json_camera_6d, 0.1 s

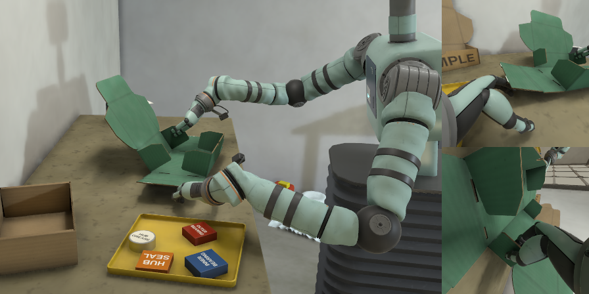R -140 -43 1520, -74 57 35, -18 32 -93, 0, tips 13 31 104, 18 40 105, 4 41 103. L -55 123 1181, 7 38 92, 99 8 -11, 67, tips 13 -1 104, 18 -83 105, 4 -77 105. Base. Camera 537, 4 -94 -34
{"right": {"position": [-0.140, -0.043, 1.520], "rotation": [0.642, 0.755, 0.136, -0.183, 0.323, -0.929], "gripper": 0.000, "thumb": [0.013, 0.031, 0.104], "index": [0.018, 0.040, 0.105], "middle": [0.004, 0.041, 0.103]}, "left": {"position": [-0.055, 0.123, 1.181], "rotation": [0.118, -0.921, 0.371, 0.990, 0.082, -0.111], "gripper": 0.067, "thumb": [0.013, -0.001, 0.104], "index": [0.018, -0.083, 0.105], "middle": [0.004, -0.077, 0.105]}, "base": [0.000, 0.000, 0.000]}

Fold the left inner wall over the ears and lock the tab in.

{"right": {"position": [-0.129, -0.031, 1.523], "rotation": [0.670, 0.732, 0.128, -0.178, 0.325, -0.929], "gripper": 0.000, "thumb": [0.020, 0.057, 0.092], "index": [0.015, 0.023, 0.096], "middle": [0.004, 0.035, 0.100]}, "left": {"position": [-0.056, 0.123, 1.182], "rotation": [0.117, -0.921, 0.371, 0.990, 0.081, -0.112], "gripper": 0.066, "thumb": [0.013, -0.001, 0.104], "index": [0.018, -0.080, 0.105], "middle": [0.004, -0.078, 0.105]}, "base": [0.000, 0.000, 0.000]}
